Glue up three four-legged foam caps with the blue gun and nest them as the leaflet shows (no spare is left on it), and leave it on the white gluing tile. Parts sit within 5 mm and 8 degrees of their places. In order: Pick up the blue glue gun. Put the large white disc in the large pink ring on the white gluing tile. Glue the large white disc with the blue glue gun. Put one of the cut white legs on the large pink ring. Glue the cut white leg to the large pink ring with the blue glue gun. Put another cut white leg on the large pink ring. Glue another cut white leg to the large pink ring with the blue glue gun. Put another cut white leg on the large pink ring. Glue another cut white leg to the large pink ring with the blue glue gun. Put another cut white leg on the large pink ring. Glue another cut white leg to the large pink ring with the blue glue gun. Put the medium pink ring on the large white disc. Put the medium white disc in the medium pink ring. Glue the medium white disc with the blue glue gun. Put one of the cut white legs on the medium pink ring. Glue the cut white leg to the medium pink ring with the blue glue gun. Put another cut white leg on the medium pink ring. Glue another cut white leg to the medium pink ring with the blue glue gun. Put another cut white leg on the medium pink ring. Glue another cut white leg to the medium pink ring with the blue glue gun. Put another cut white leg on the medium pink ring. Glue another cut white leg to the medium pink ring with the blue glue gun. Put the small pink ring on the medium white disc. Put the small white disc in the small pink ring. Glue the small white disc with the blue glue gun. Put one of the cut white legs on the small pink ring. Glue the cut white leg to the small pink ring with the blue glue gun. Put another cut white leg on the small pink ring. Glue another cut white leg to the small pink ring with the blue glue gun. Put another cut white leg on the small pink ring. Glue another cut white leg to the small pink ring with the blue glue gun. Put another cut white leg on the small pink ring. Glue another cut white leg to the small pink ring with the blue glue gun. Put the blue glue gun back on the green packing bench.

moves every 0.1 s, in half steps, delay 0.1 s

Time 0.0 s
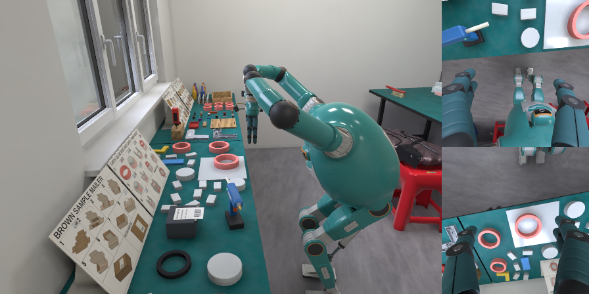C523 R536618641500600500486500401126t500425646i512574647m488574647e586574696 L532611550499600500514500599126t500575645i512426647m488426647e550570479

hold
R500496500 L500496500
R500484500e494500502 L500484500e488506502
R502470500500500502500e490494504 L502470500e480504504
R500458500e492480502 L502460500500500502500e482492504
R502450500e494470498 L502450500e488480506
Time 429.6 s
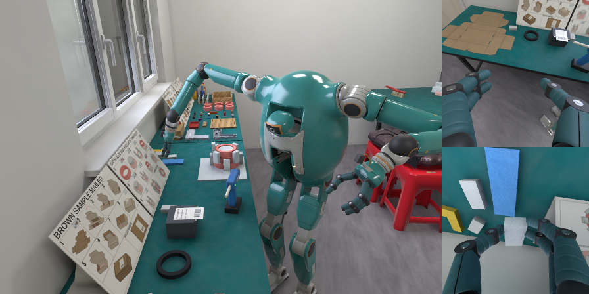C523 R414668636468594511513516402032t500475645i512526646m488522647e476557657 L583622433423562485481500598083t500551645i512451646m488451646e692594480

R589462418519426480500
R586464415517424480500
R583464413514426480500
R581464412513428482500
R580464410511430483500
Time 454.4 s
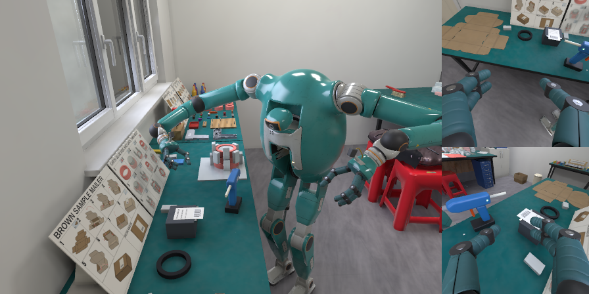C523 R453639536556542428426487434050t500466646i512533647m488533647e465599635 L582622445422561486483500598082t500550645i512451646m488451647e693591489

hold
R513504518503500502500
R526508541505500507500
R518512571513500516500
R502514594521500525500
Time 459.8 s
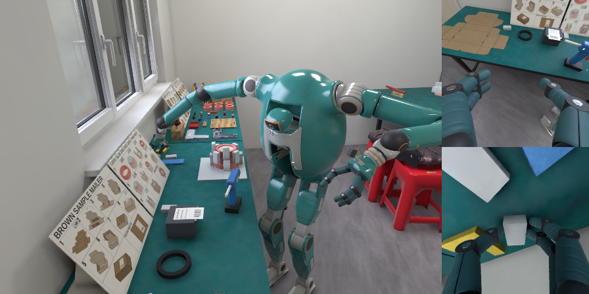C523 R394686667470594518445499416036t500474646i512531647m488524647e474590662 L582622444422561486483500598082t500550645i512451646m488451647e693591489

Rt500505499i500497500m500495499
Rt500509498i500495499m500492498
Rt500512497i500492498m500490498
Rt500510497i500491498m500490497
Rt500508498i500493499m500489497
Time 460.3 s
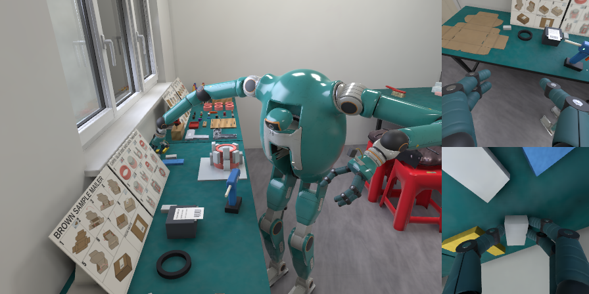C523 R394686667471594518445499416034t500477645i512530646m488525647e474590662 L582622444422561486483500598082t500550645i512451646m488451647e693591489

Rt500508498i500496500m500488497
Ri500497500
hold
R500500503
R502478501
R504452498500500497500
R519432477495500496500t500506499i500499500m500491498
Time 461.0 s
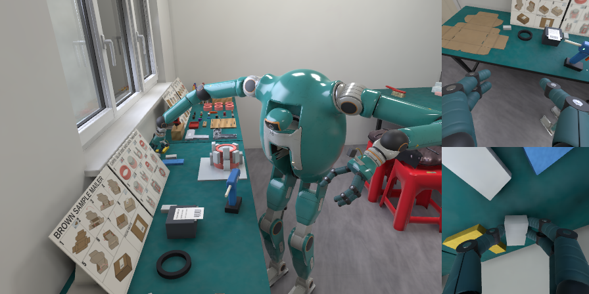C523 R394684667471594519445500416032t500477645i512527646m488524647e474589663 L582622444422562486483500598082t500550645i512451646m488451647e693591489

R534428451492502494500
R546432429486504492500t500507498
R556440414477504487500t500508497m500490497
R562448406474506484500t500509497i500498499m500489497
R563452405474506482500i500497499
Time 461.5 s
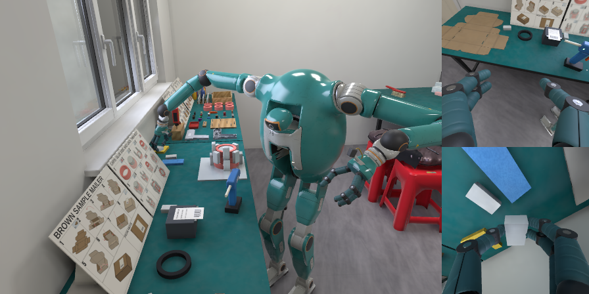C523 R405665651478597507443493418032t500477645i512527646m488524647e477570669 L582622444422561486483500598082t500550645i512451646m488451647e693591489

R565456403472506480500
R564458400472508480500
R564462400472508480500
R563462402474506482500
R564464400475506480500
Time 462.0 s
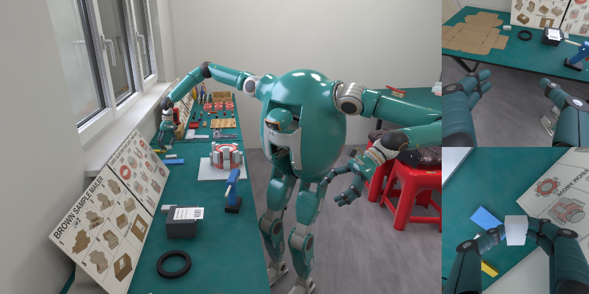C523 R421655627492599487436485424032t500477645i512527646m488524647e479559669 L582622444422561486483500598082t500550645i512451646m488451647e693591489

R563464402473506479500
R564466400473506479500
R565468403475506480500
R565468399475506477500t500507498i500499500
R564468400475506477500t500506498m500490497
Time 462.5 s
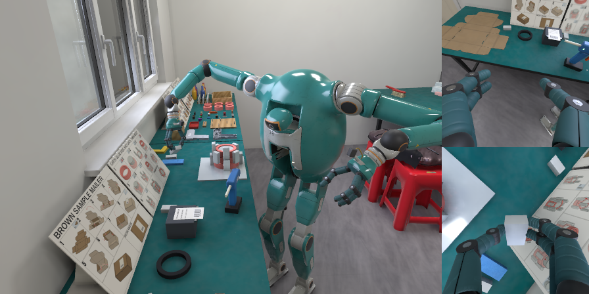C523 R438645600508593465429481432032t500477645i512527646m488524647e479556669 L582622444422561486483500598082t500550645i512451646m488451647e693591489

R564470400476504478500i500499500e486520492
R565472403477504477500i500499500e483524486
R564472400477504477500m500491498
R564474400477504477500
R564474400477504477500
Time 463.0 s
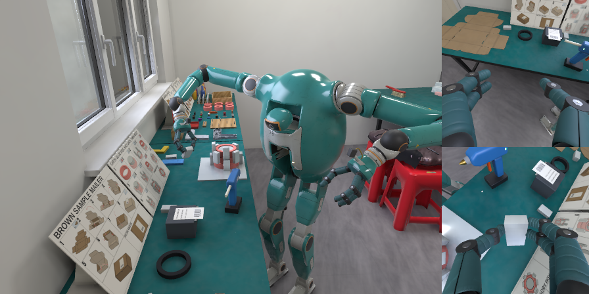C523 R458636570525579444422483440032t500476645i512527646m488524647e475563666 L582622444422562486483500598082t500550645i512451646m488451647e693591489

R565476399477504477500
R564478400477504477500
R564478400479504475500e475554454
R564480400479502475500
R564484400480502477500
